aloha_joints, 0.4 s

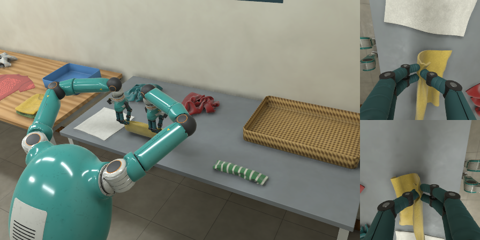R joints 130 61 -78 100 100 -91 -112, 538 -112 104, 12 0 -99, -99 1 -12, 0, tips 0 -9 144, 12 8 145, -12 7 145. L joints 134 58 -82 98 -78 88 69, 540 87 104, 13 -1 -99, 99 0 13, 0, tips 0 9 144, 12 -8 144, -12 -9 144. Torso joints 331. Base. Camera -638 -1022 1153, 69 45 -56, 49 -87 -10
[2.332, 1.006, -1.429, 1.705, -1.364, 1.544, 1.208, 0.00, 0.000, 0.009, 0.144, 0.012, -0.008, 0.144, -0.012, -0.009, 0.144, 2.272, 1.068, -1.359, 1.741, 1.753, -1.589, -1.951, 0.00, 0.000, -0.009, 0.144, 0.012, 0.008, 0.145, -0.012, 0.007, 0.145, 0.331, 0.000, 0.000, 0.000]

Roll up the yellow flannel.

[2.277, 1.007, -1.433, 1.763, -1.301, 1.548, 1.247, 0.00, 0.000, -0.011, 0.133, 0.012, 0.006, 0.138, -0.012, 0.006, 0.138, 2.208, 1.079, -1.356, 1.805, 1.811, -1.583, -1.911, 0.00, 0.000, 0.011, 0.132, 0.012, -0.006, 0.138, -0.012, -0.007, 0.138, 0.331, 0.000, 0.000, 0.000]
